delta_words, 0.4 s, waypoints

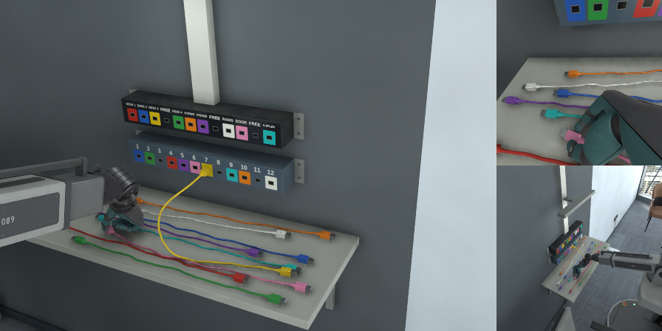R -396 803 1255, -65 75 12, 57 37 73, 3, tips 15 31 122, 16 62 122, 6 36 86, -9 31 79, -18 32 71. Base. Camera 820, -2 46 89, 100 5 0

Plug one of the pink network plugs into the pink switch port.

R left 2 down 1 near 3 tipaway 3 tipright 3 open 2t500500500i499504501m500500500r500500499l500500500 B500500500
